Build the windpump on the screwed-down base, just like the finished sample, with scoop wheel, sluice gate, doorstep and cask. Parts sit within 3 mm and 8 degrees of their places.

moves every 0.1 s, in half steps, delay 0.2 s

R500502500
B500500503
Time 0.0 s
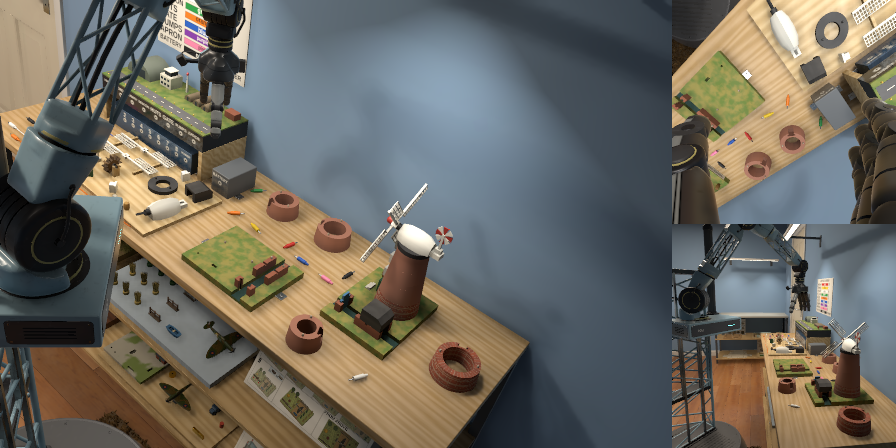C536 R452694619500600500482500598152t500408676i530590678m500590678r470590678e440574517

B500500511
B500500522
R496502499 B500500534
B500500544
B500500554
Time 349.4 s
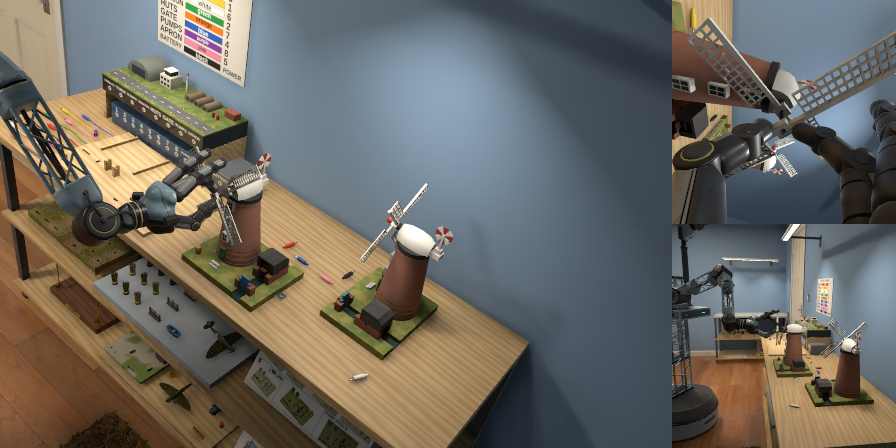C536 R462717557573507568494402517019t500477675i530597676m500518676r470595676e331639548

R505498502498498501500
R508500506
R509500507499496503500
R507502508
R507500508
R507502508
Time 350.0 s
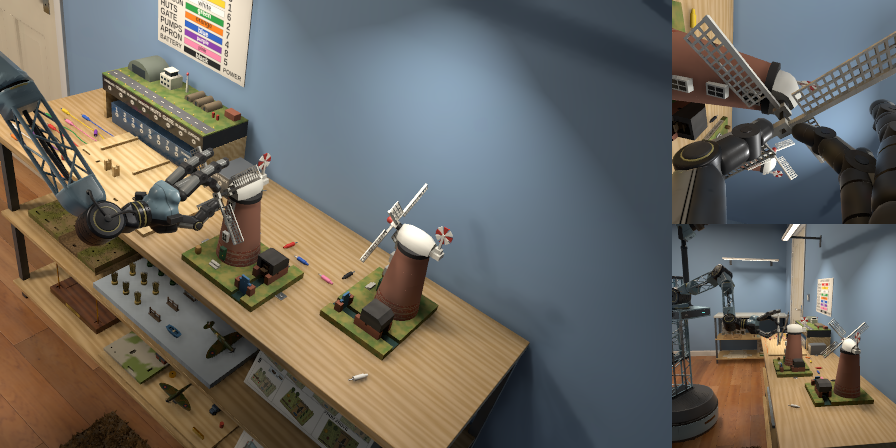C536 R463717558572508569494402517019t500477675i530597676m500518676r470595676e331640548

R505502509
R504502505
hold
hold
hold
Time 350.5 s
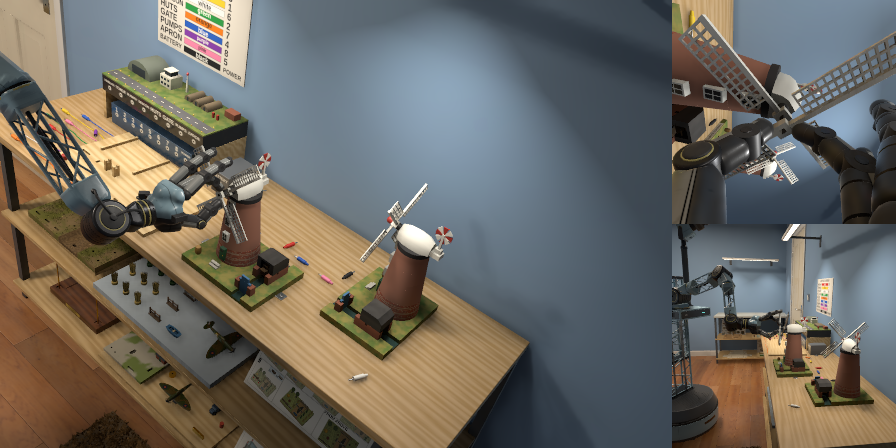C536 R465717560571508570494402517019t500477675i530597676m500519676r470595676e332641548

R501500502
hold
hold
R501502502501500497500
R504502505
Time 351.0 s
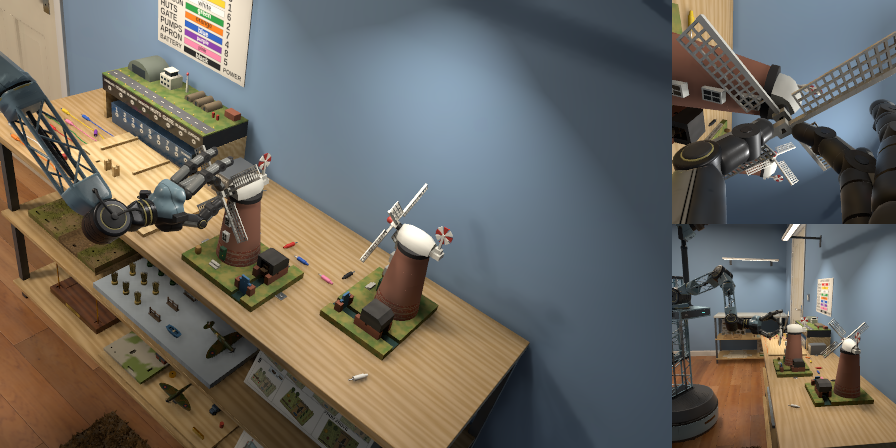C536 R465717560571508570495402517019t500477675i530597676m500519676r470595676e332641548

R505504507503502497500
R505502509502502495500
R506504511502502495500
R506502511
R503502508
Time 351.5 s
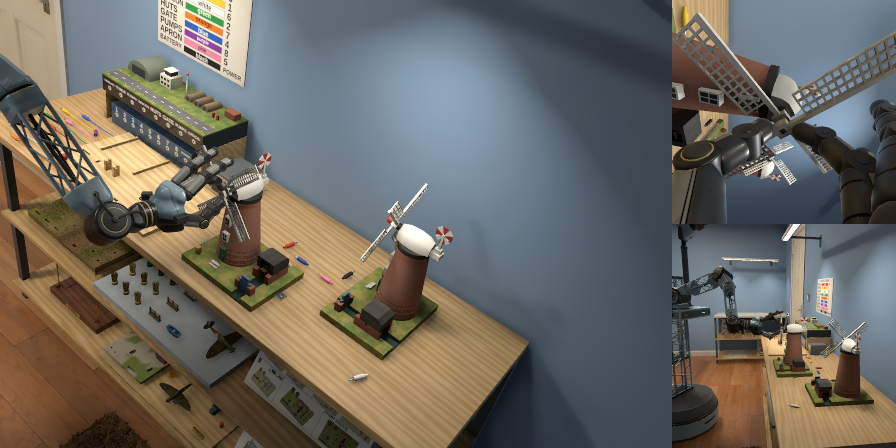C536 R466718562572505569492402516019t500477675i530597676m500519676r470595676e332643548

hold
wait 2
R501500502t500508497m500487495
Rt500499500m500499500
Rm500501500
Rt500499500
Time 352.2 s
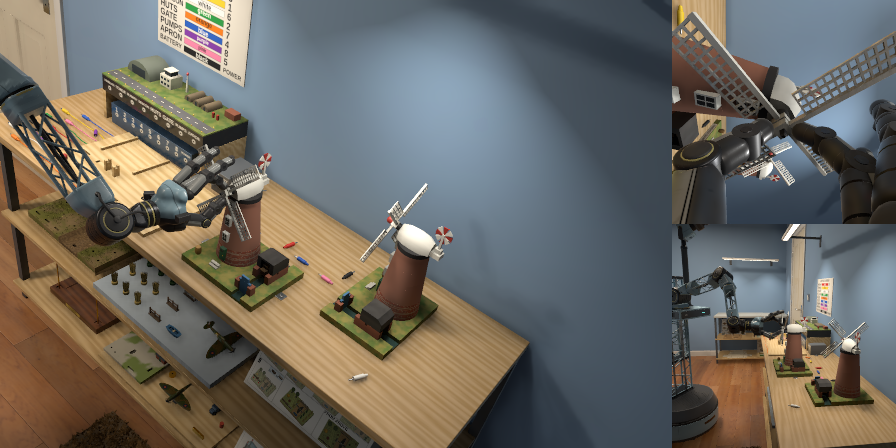C536 R467718563572504569491402515019t500477675i530597676m500519676r470595676e332644549

R499500498t500499500
Rt500499500m500500499
Rt500495500m500503500
Rt500496500m500504500
Rt500497500
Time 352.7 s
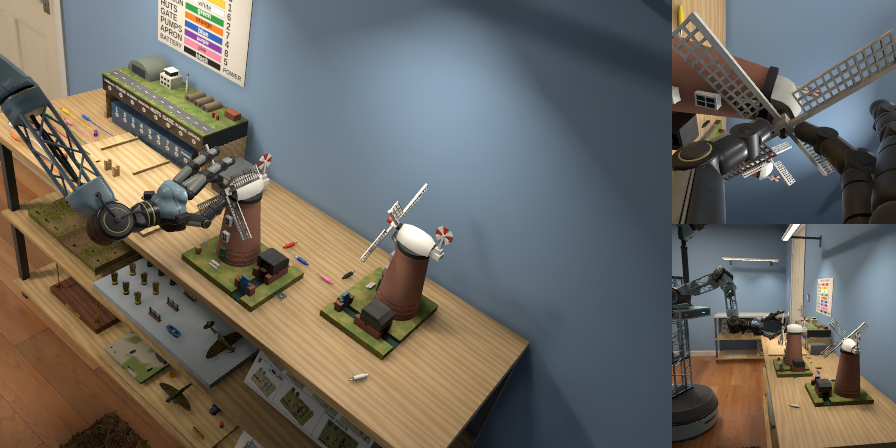C536 R467718563572504569491402515024t500475675i530597676m500521677r470595676e332644549

Ri500511494m500504500r500512494
Rt500499501i500516490m500503501r500520489
Rt500498501i500516490m500503501r500520488
Ri500515490r500516489
R497500497i500513490r500512491
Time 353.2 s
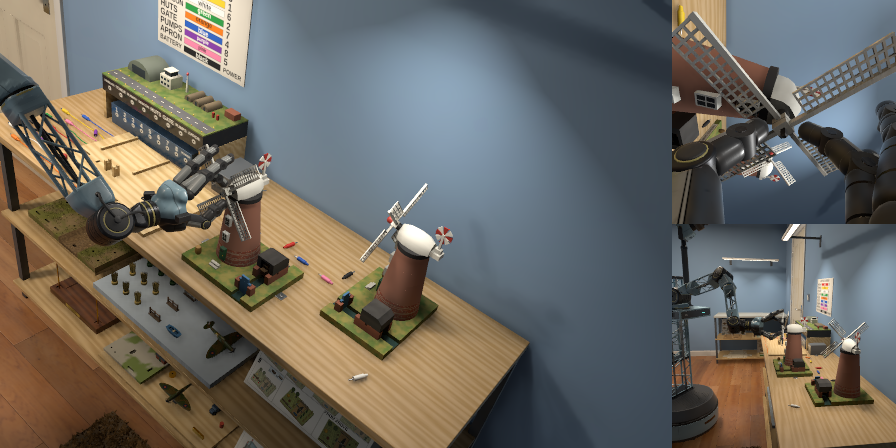C536 R467718563572504569491402515032t500471675i530605671m500526677r470604672e332644549

R492498490i500510492m500501500r500509493
R487496481
R483494476
R478494474
R478494474
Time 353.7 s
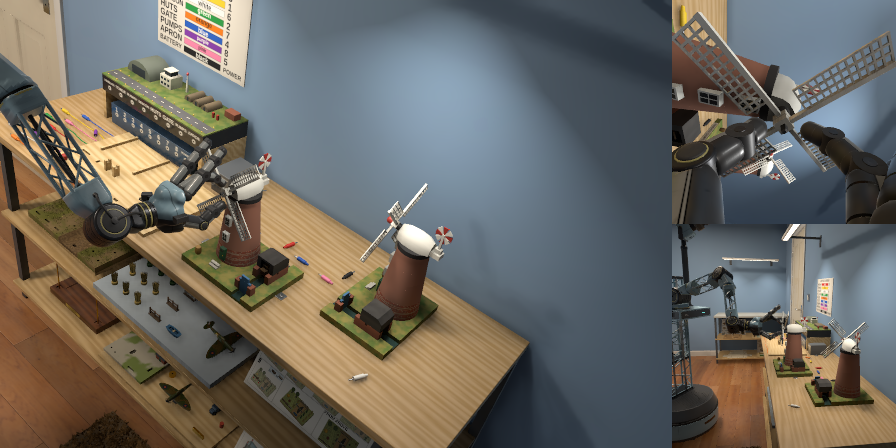C536 R465718561573504569491402515036t500469676i530624658m500528678r470624658e332643548

R484496478e499494498
R489498487
hold
hold
hold
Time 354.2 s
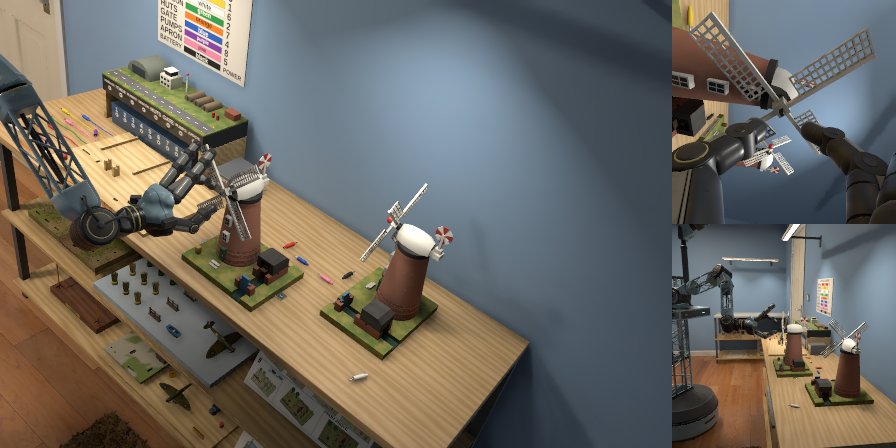C536 R461717555572504569491402515036t500469676i530625657m500528678r470624657e331640547

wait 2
Rt500499500m500501501
Rt500490503m500509503
Rt500471507m500529506
Rt500451504m500546503
Rt500448497m500547498
Rt500463494m500536494
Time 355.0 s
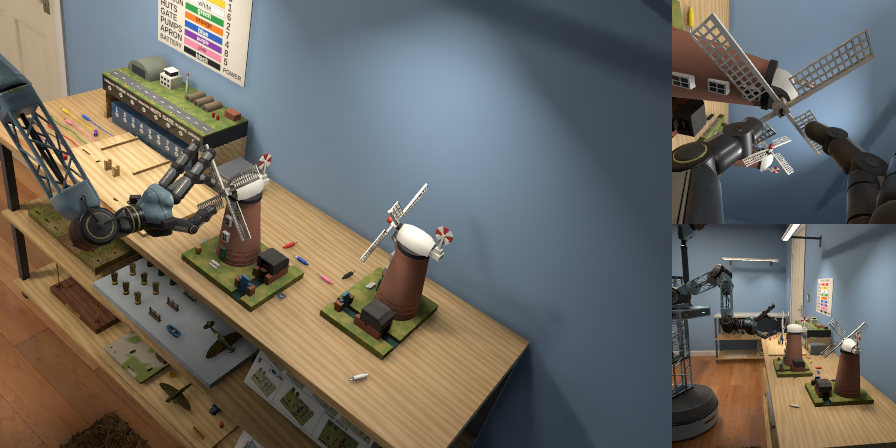C536 R461717555572504569491402515054t500461679i530625657m500538681r470624657e331640547

Rm500520495
Rt500489496
hold
Rt500498499m500498500
R492498501t500504500m500494500
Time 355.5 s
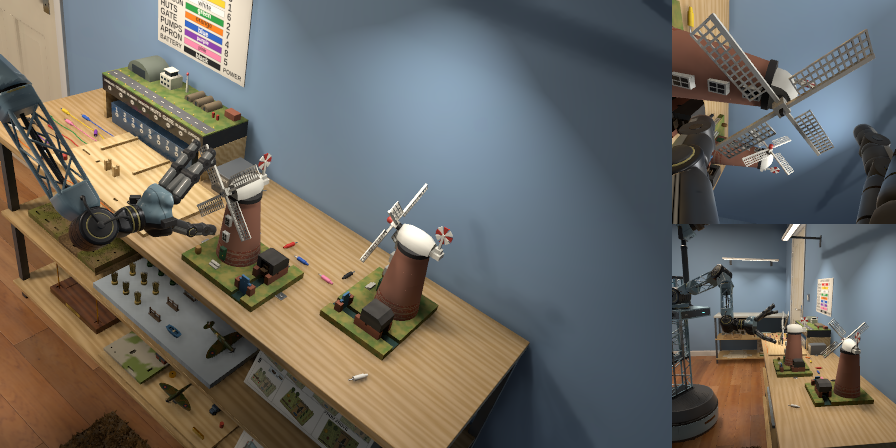C536 R461717555572504569491402515152t500411677i530625657m500590678r470624657e331640547

R482498502497500503500t500508500m500491500
R467498509494500506500t500510500m500490500
R452496515493500509500t500510499m500490499
R436498523489500512500t500509500m500490500
R426496530488500513500t500508500m500490500
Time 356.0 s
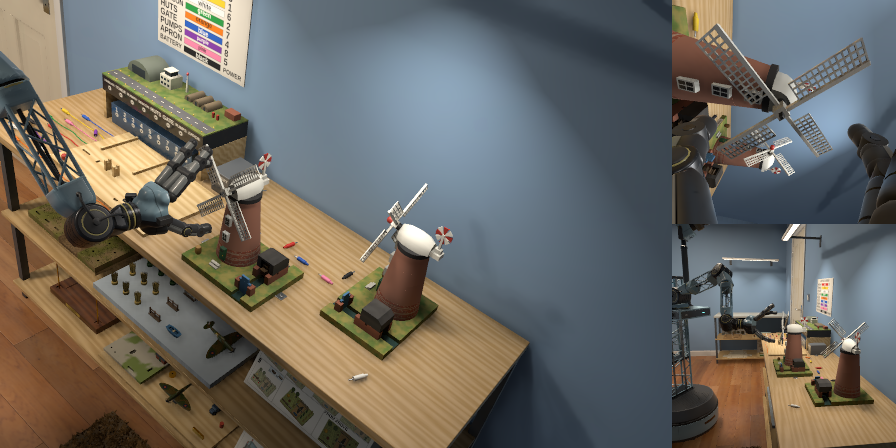C536 R457717556572507569493402517142t500416676i530624657m500581678r470624657e330637549

R420496537486500515500t500507500m500489500
R416498540485500518500t500506500m500489500e441434555
R418496544483500519500t500507499m500489500
R417496548483500519500t500507499m500489500
R419496552485500518500t500508499m500488500
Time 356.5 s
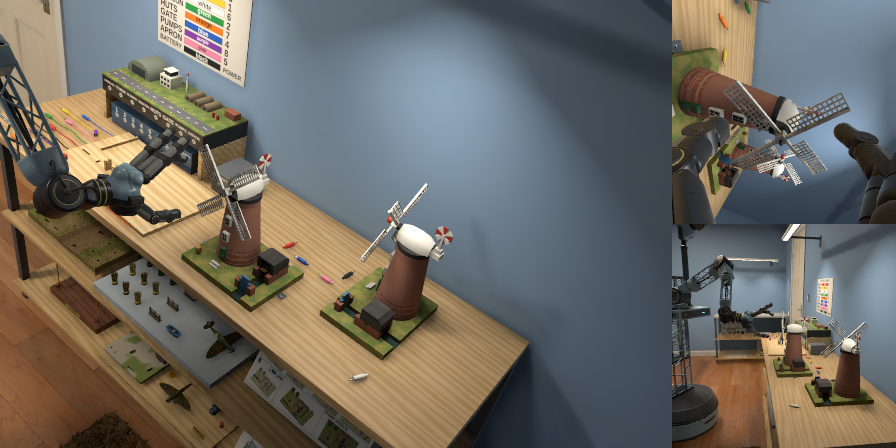C536 R439716563571522567505404527114t500427677i530624657m500564678r470624657e318621560

R420498551485500518500t500509500m500488500
R422498555484500516500t500509500m500488494e428444542
R422498557483500519500t500510500m500488489e425446539
R426498560483500519500t500509500m500489485e423448535
R428496559483500519500t500509500m500490487e423450527
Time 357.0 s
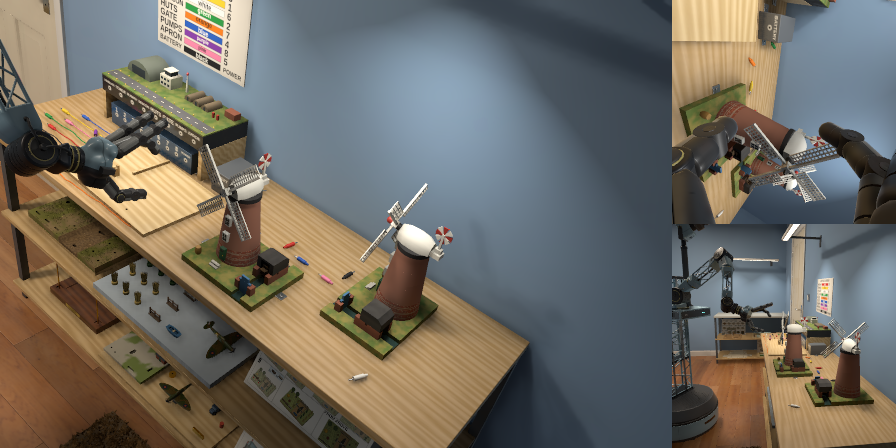C536 R418716575567541562518410540086t500438676i530624657m500547677r470624657e301605571

R428496561485500518500t500509498m500491492e423452523
R428496561485500518500t500511493m500490497
R428498561485500518500t500511488m500497499
R429500563485500518500t500511485m500496500
R429506563483500519500t500510488m500498500e435466508
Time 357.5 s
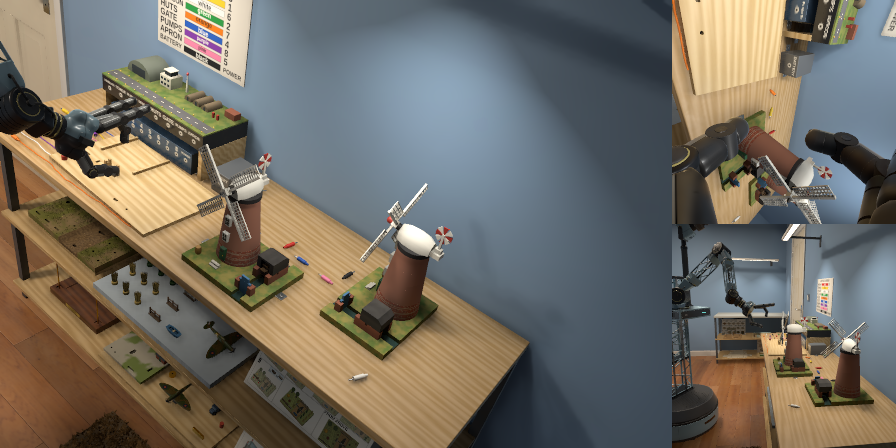C536 R399716590560558555531420551055t500452674i530624657m500530660r470624657e281593578

R431510562483500517500t500510493
R432516560484500516500t500508497
R432520560485502518500t500507500
R434526559485502518500t500498503i500499501m500493497r500499501e465488508
R436532559485500518500t500502501i500500499m500499500r500500499e470496517
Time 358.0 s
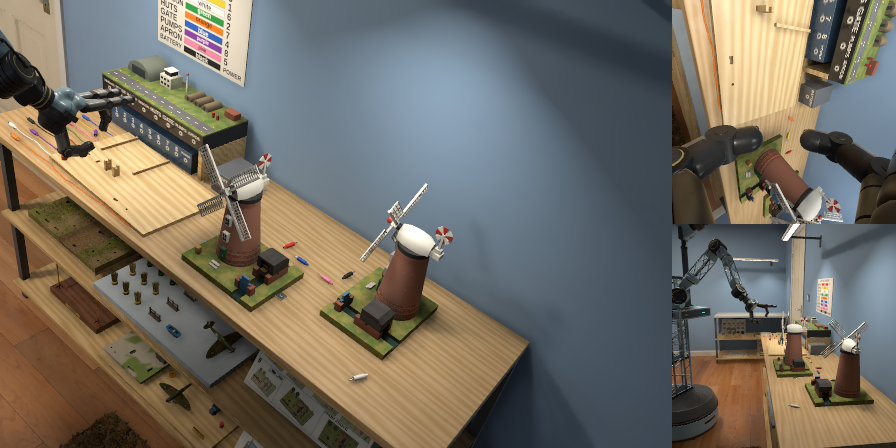C536 R380718606551573546542433561035t500468657i530624657m500526660r470624657e266584580

R436536560485500518500m500501500e475506526
R441538561485500518500i500501499r500502498e473514537
R441538561485500518500t500502499i500505496r500505496
R443542562485500518500i500505496r500505496
R446542563485502518500i500503497r500503497
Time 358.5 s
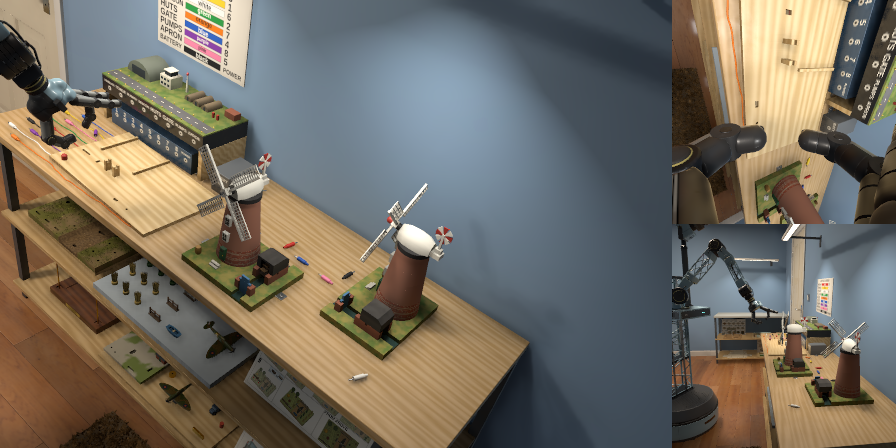C536 R364726621539585535552448568031t500471659i530621661m500525660r470621661e258584585

R448546563485502518500
R450546564485500518500
R454548563484500516500i500503497r500503497
R456552562484502516500
R459556563485502518500
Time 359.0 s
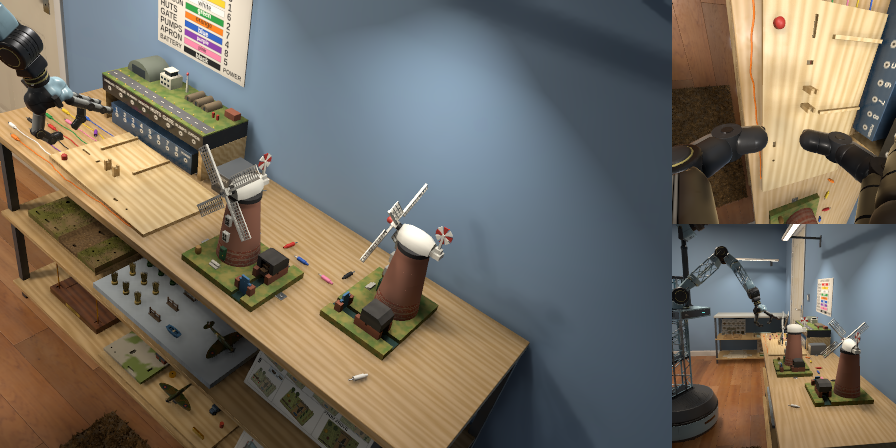C536 R350738637525594523559466573031t500472658i530622659m500526660r470622659e248596603

R464562559487500517500
R469564557487500517500
R475564549488500515500
R480562545488500515500
R487556534491500512500
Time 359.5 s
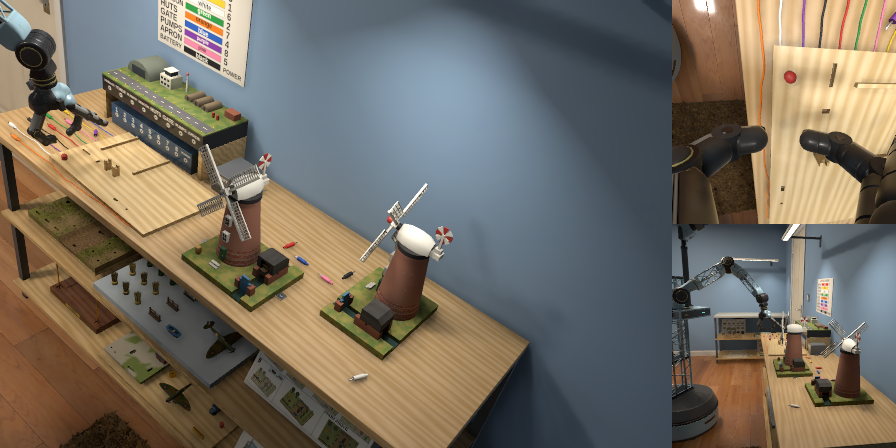C536 R339753652511599510563485576031t500472658i530622659m500526660r470622659e242616620

R492548524494502508500
R495534515498502505500
R498522507e514514504
R501512502501500502500
R500506500
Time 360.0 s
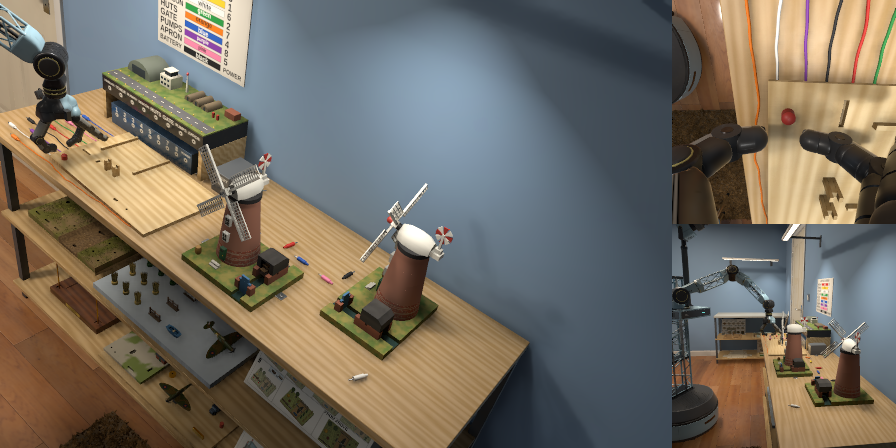C536 R335766660502600502565497576031t500472658i530623659m500526660r470622659e244631628

hold
hold
hold
R500504500
R501508502
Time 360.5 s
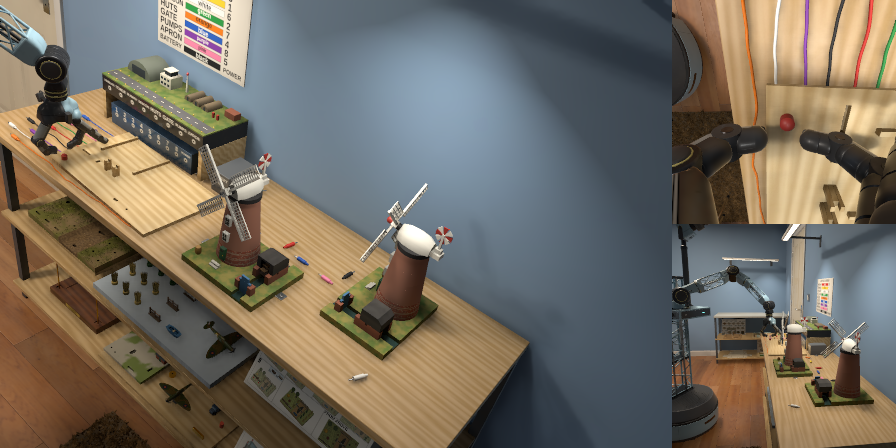C536 R335768661501600502565498576031t500472658i530623659m500526660r470622659e246632628

R503516501
R503522503
R503526503
R503524503
R503518501
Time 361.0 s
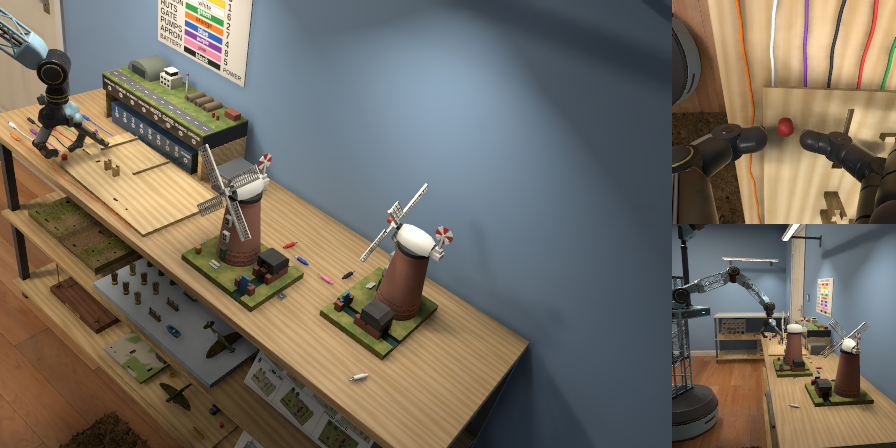C536 R336772661501600502565498576031t500472658i530623659m500526660r470622659e247634629

R501512502
R501506502502498499500
R500502500
hold
hold
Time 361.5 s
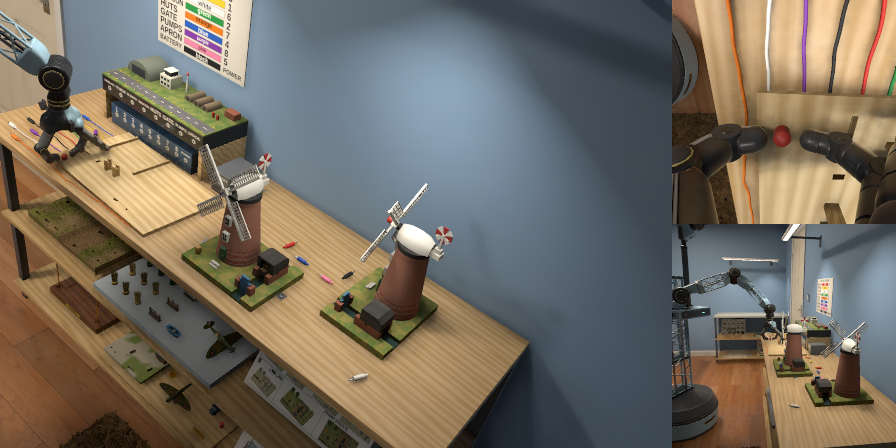C536 R336775662501600502564497577031t500472658i530623659m500526660r470622659e248637630

Rt500504500i500502498m500497501r500502498
Rt500505500m500495501
Rm500495500
Rt500504500m500495500
Rt500503500m500494500
Rt500503500
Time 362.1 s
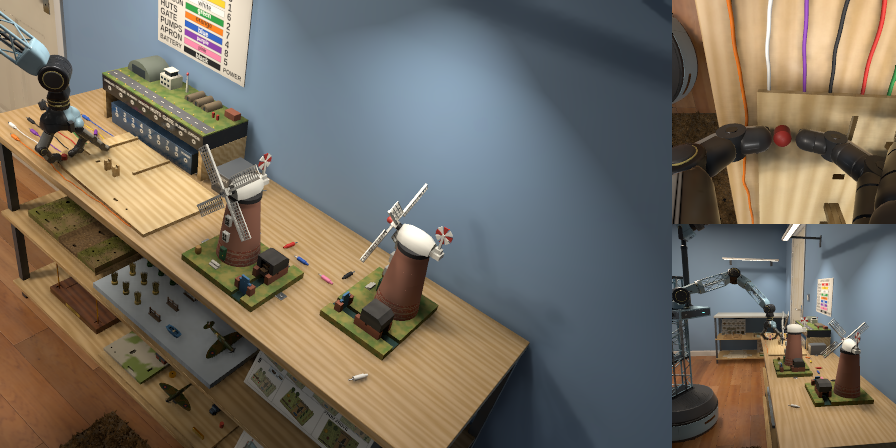C536 R336775662501600503564497577022t500476658i530622660m500521660r470622660e248637629

Rt500503500m500495500
Rt500499499m500499499
Rt500501499i500502498m500496498r500502498
Rt500502498i500497502m500495497r500497502
Ri500494504r500494504
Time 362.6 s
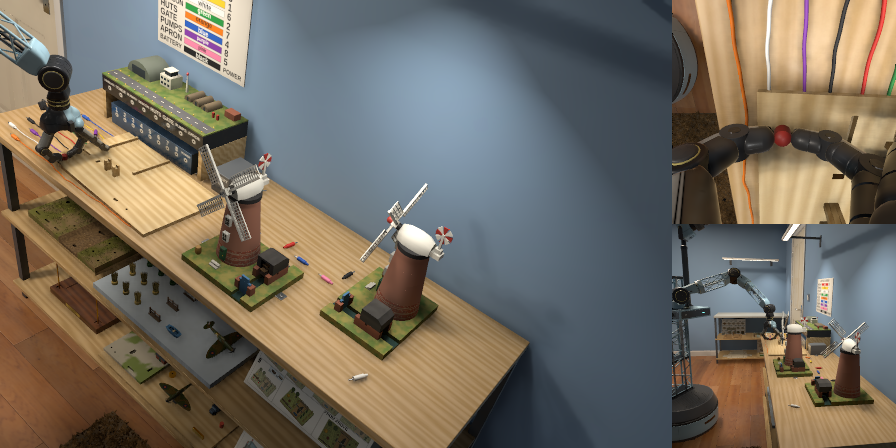C536 R336775662501600503564497577016t500478658i530621660m500517661r470621660e248637629

Rt500504498i500494505m500495498r500494505
Ri500497502r500497502
Ri500499501
Rt500503499r500498501
Ri500497502r500495503
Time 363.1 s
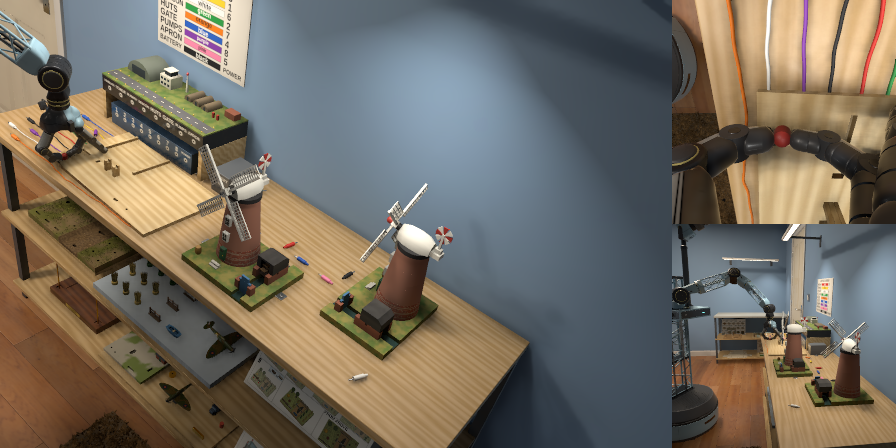C536 R336775662502600503564497577014t500478658i530613667m500515660r470613667e248637629

Ri500498501r500493504
R499498498
R499494498i500497502r500493504
R499486498i500495503r500492505
R500478500
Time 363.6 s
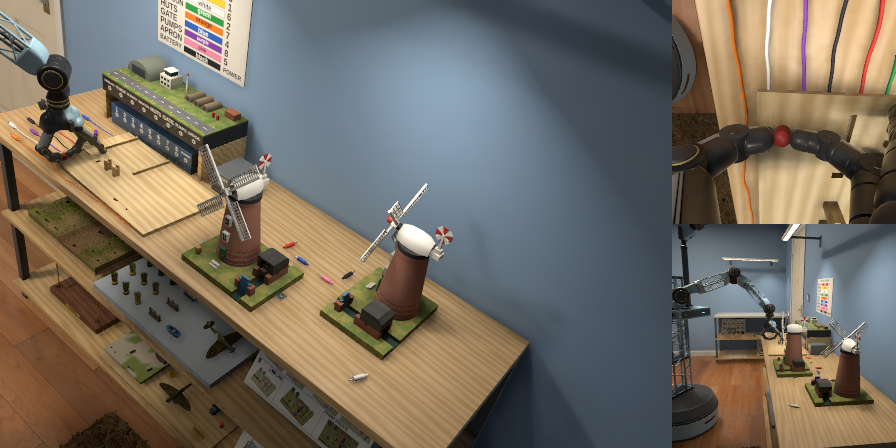C536 R336775662502600503564496577014t500478658i530611668m500515660r470609669e248636629

R500470500r500494503
R500468500i500497502r500497501
R500472500i500496502
R500480500
R500488500
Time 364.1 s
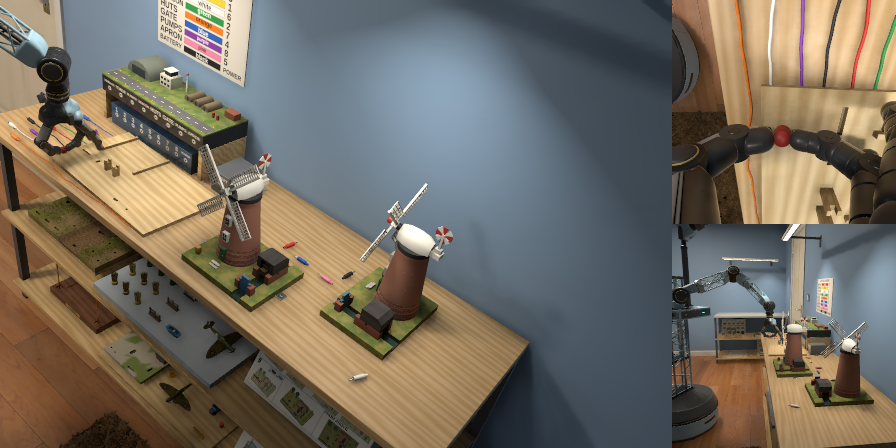C536 R336769662502600503564497577014t500478658i530605671m500515660r470600674e247633628

Ri500498501
hold
hold
R501492491501504502500
R502480482503506503500
R505462466508510506500e518452473
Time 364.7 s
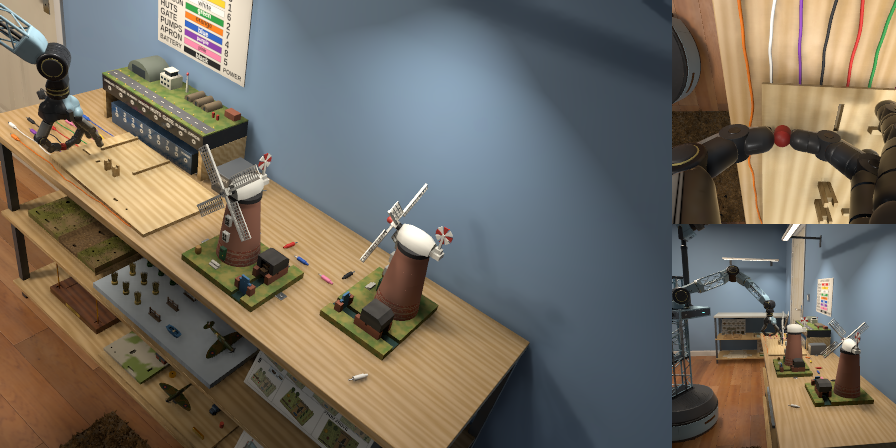C536 R336767662501600503564497577014t500478658i530601673m500515660r470600673e246632628

R507448453512512509500
R513434434517516511500
R519424421520520514500
R528420410522524515500
R536422403522524515500
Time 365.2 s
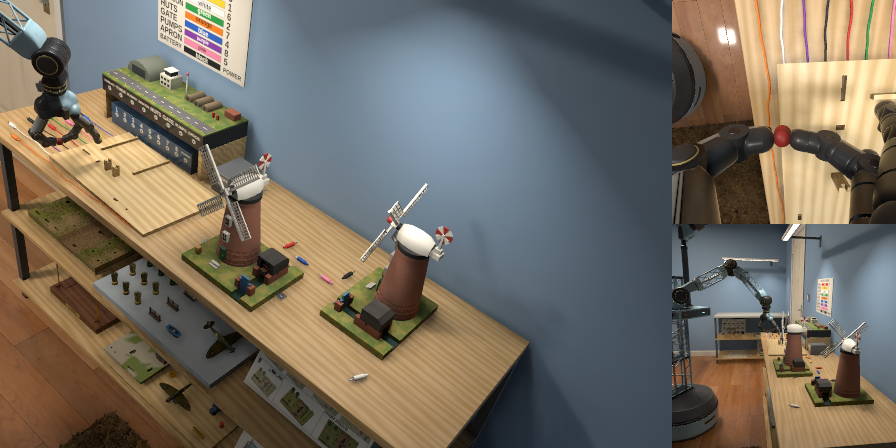C536 R338755651496599513572494569014t500478658i530601674m500515660r470600673e250619620

R545428399524524513500
R552432399524524513500
R560436398525524512500
R566440398525524510500
R572444403526524508500
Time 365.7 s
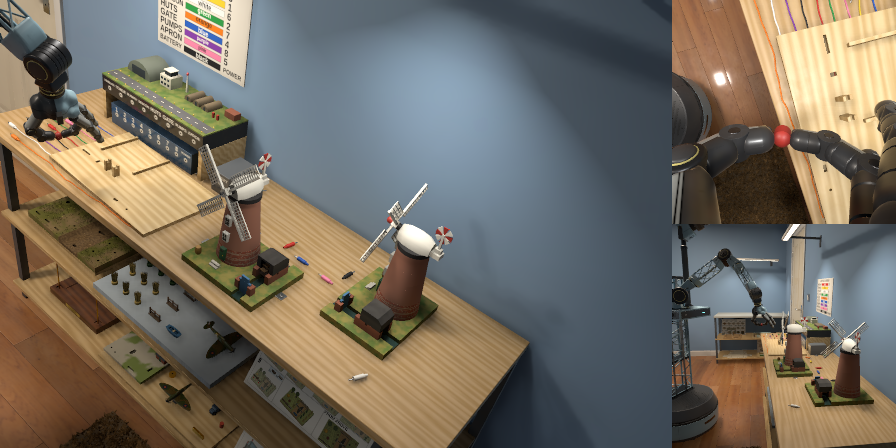C536 R348736626490593534586491550014t500478658i530601674m500515660r470600673e263601601

R575446406526524508500
R581452410526524508500
R587456415527524505500
R592466417529526503500
R594474416529526503500
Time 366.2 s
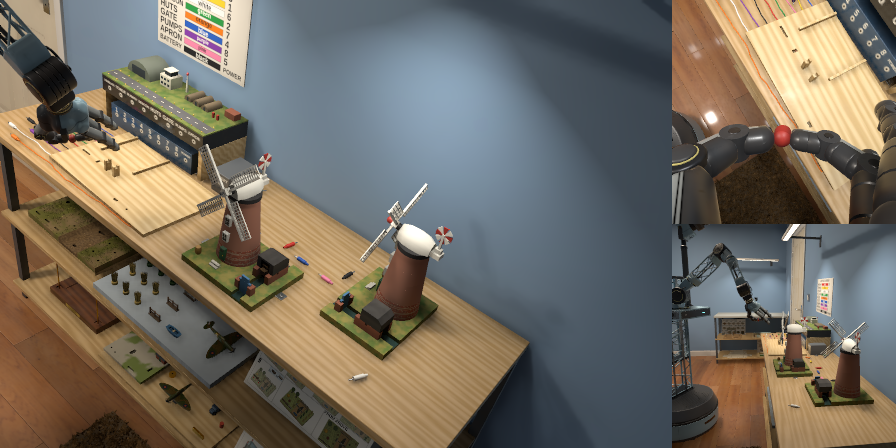C536 R368722603493582556595488528014t500478658i530601674m500515660r470600673e280594582

R595484414528524501500
R597492415527524499500
R598498417529526498500
R598502417529526498500
R602504422528526496500
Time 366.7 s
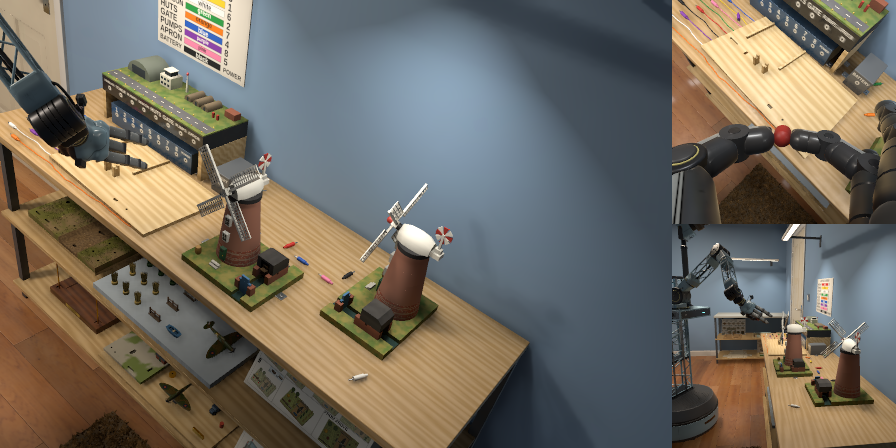C536 R393716582507567574599486504014t500478658i530601674m500515660r470600673e300600565

R606504427527526493500
R609506436527526493500
R612504444527526493500
R616504451526526491500
R620504460526526489500
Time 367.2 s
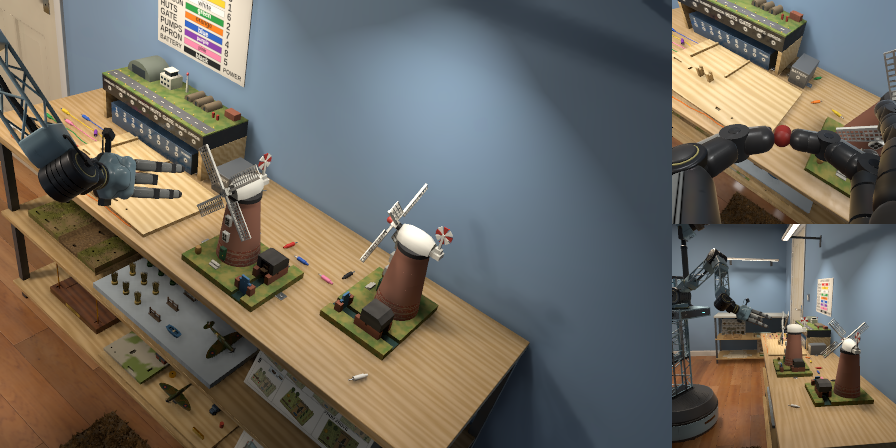C536 R420716564525547585597485479014t500478658i530601674m500515660r470600673e318613547

R619506471525526487500e544572457
R617506482523526488500
R604506495521524488500
R589502505518520490500
R565504511512516492500
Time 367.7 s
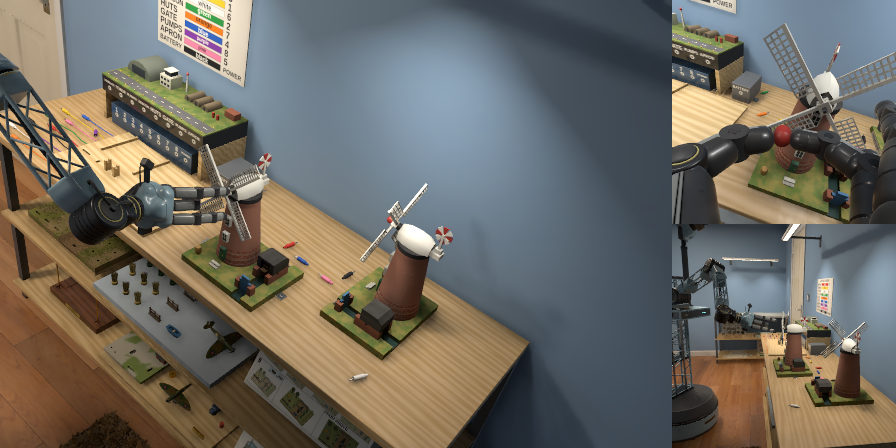C536 R451717555546526585589484457014t500478658i530601674m500515660r470600673e330630533

R548504515509512495500
R527504518
R514502516
R506502511
R501502510
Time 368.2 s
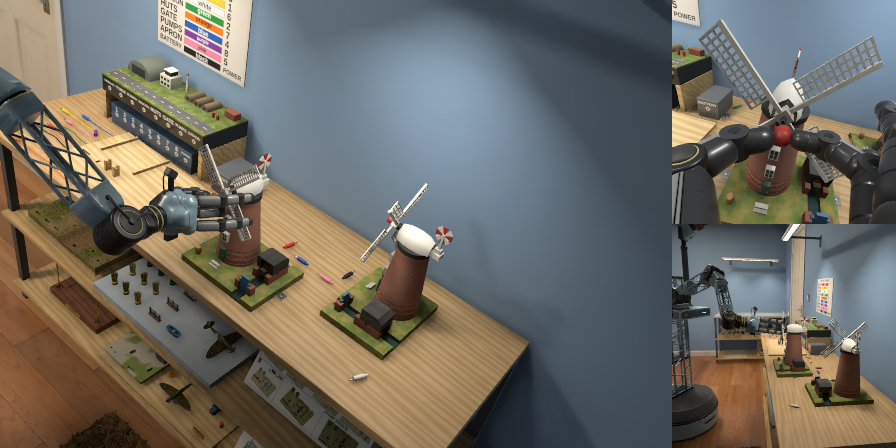C536 R464717557554516582584484448014t500478658i530601674m500515660r470600673e335641529

R500502506500502500500
R499500504
hold
hold
hold
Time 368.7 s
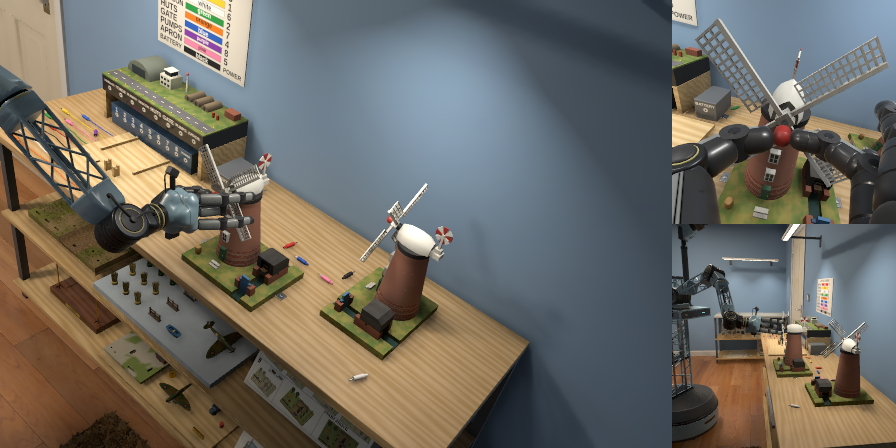C536 R465717559555516582583484447014t500478658i530601674m500515660r470600673e335641530

R499500498
R502500499
hold
R503500503
R505500507
R505500509
R506502511
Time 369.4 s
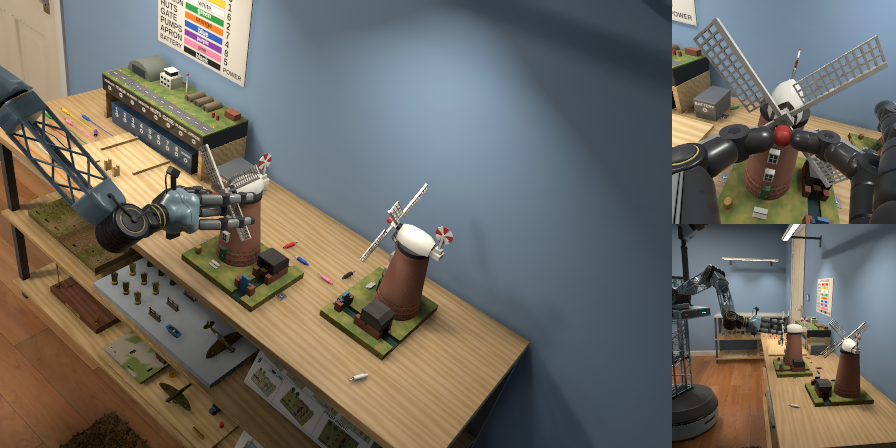C536 R465717559555516582583484447014t500478658i530601674m500515660r470600673e335642530

R507502508
R507500508499500498500
R507500508
R505500509
R505500507
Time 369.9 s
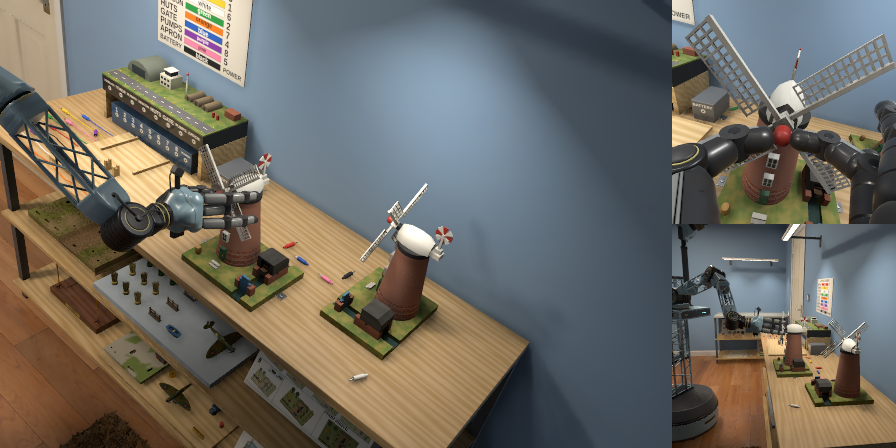C536 R467718561555516582583483447014t500478658i530601674m500515660r470600673e336643531

R503500503
R501500502
hold
hold
hold
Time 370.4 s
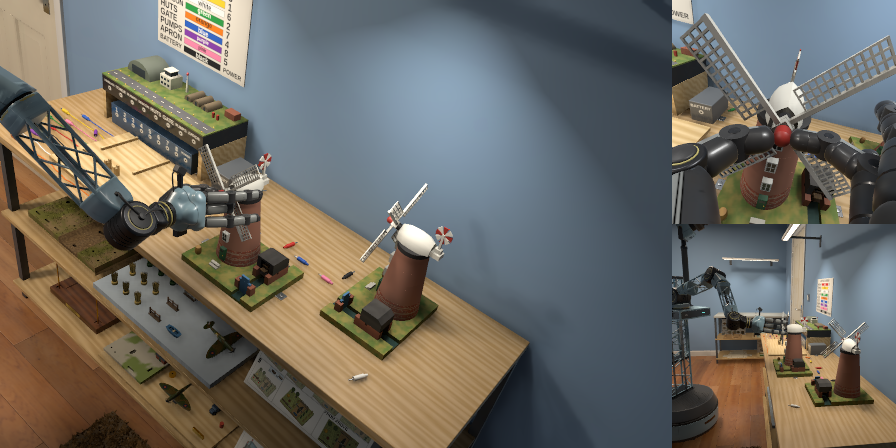C536 R468718563555516582583483447014t500478658i530601674m500515660r470600673e336644531

R503500501
R505500502
R505500502
R503500503
R503500503
R503500503
hold
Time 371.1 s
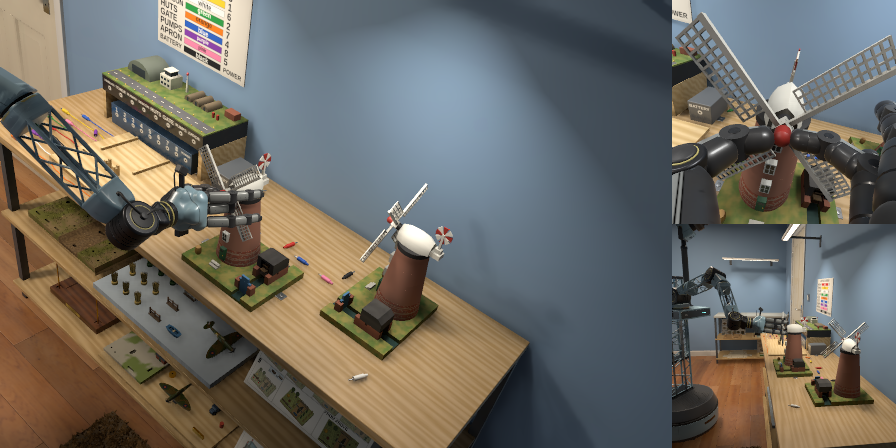C536 R469718563555516582583483447014t500478658i530601674m500515660r470600673e336645531

R501500502t500503498i500499500m500496499
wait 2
Rt500502499m500497499
R501500504t500501500m500499500
Rt500499500m500501500
hold
Rt500499500m500501500
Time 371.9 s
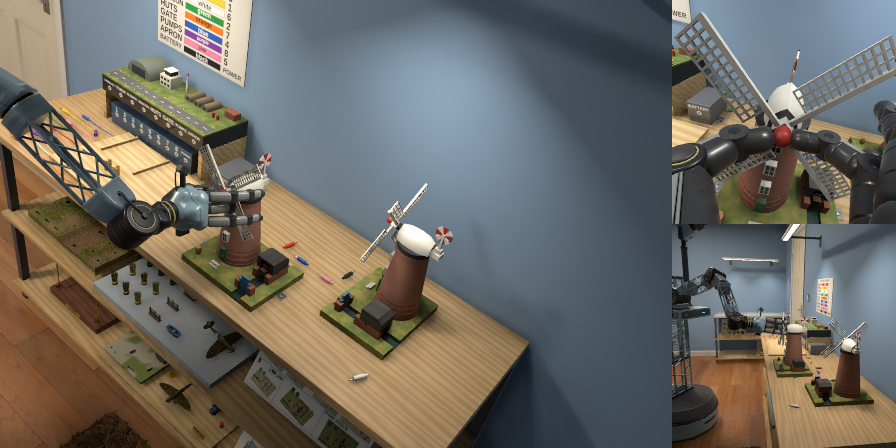C536 R469718564555516582583483447014t500478657i530600674m500516660r470600673e336645531

Rt500499500m500501500
Rt500496500m500504500
Rt500493501i500508496m500509501r500508496
Rt500493500i500516490m500511501r500514491
R499500498t500497500i500519488m500510501r500516490
Rt500501500i500515489m500503500r500515490
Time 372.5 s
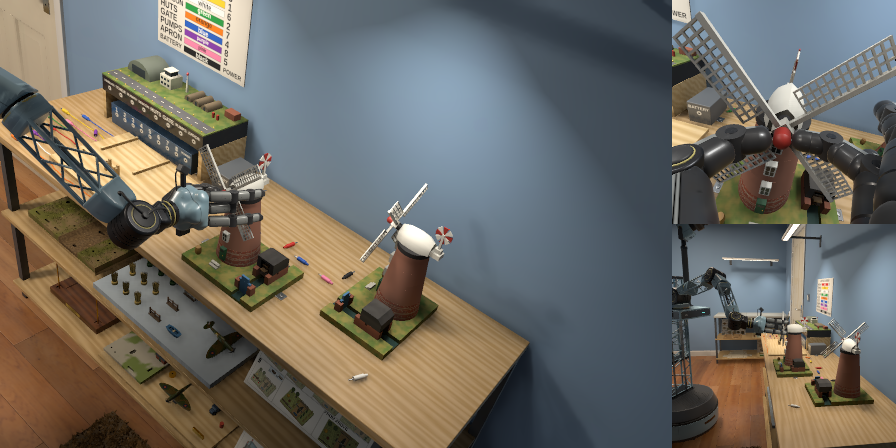C536 R469718564555516582583483447021t500475657i530601673m500519659r470602673e336645531

Ri500510492m500499500r500512491
hold
Ri500504497m500498500
Rr500502498
hold
